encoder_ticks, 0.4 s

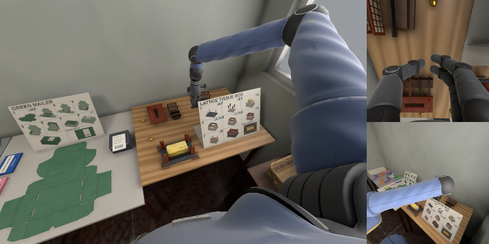R joints 103 42 -124 92 -64 8 -37, 828 -353 926, 2 0 -100, -100 7 -2, 11, tips 0 -18 176, 15 16 178, -15 16 178. Torso joints 773. Base. Head -19 48. Camera 132 -33 1587, 63 -22 -75, -33 -94 0
3224,2525,639,3090,1318,2141,1629,11,0,-18,176,15,16,178,-15,16,178,773,0,0,2048,1828,2593

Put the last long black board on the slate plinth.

3215,2532,617,2965,1354,2160,1541,11,0,-17,176,15,16,178,-15,16,178,773,0,0,2048,1828,2593
